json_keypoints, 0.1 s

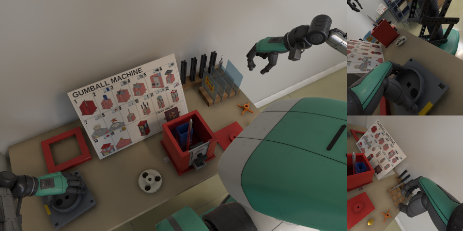R 432 -303 318, 1 2 -100, 91 42 1, 23, tips 15 28 124, 24 66 126, 6 65 125, -10 40 66, -21 39 60. L 458 454 42, 0 -1 -100, 15 99 -1, 96, tips 15 14 122, 21 -106 124, 4 -102 125, -13 -102 121, -28 -104 103. Base. Camera 58 255 925, 48 -29 -83, -50 -86 1
{"right": {"points": [430.5, -305.1, 438.3, 412.1, -312.2, 318.0, 451.1, -294.3, 318.6], "thumb": [15.3, 27.7, 124.2], "index": [23.6, 65.8, 125.5], "middle": [6.0, 65.5, 125.3], "ring": [-9.7, 39.9, 66.0], "little": [-21.1, 39.1, 59.5]}, "left": {"points": [457.4, 455.1, 162.2, 466.7, 511.5, 41.8, 449.1, 396.8, 42.6], "thumb": [14.9, 13.5, 122.5], "index": [20.9, -105.9, 124.1], "middle": [4.1, -102.1, 125.4], "ring": [-12.7, -102.4, 121.3], "little": [-28.2, -103.6, 102.7]}, "base": [0.0, 0.0, 0.000]}

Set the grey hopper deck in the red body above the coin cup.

{"right": {"points": [430.6, -305.0, 438.5, 412.0, -312.1, 318.2, 451.3, -294.2, 318.8], "thumb": [15.5, 27.6, 124.4], "middle": [6.2, 64.8, 125.3], "ring": [-9.7, 40.0, 65.5], "little": [-20.9, 39.0, 59.6]}, "left": {"points": [457.5, 455.1, 161.5, 466.7, 511.7, 41.2, 449.1, 397.1, 41.8], "thumb": [14.9, 12.7, 122.5], "index": [20.9, -106.2, 124.0], "middle": [4.1, -97.3, 125.4], "ring": [-12.7, -96.2, 121.3], "little": [-28.2, -101.1, 104.4]}}
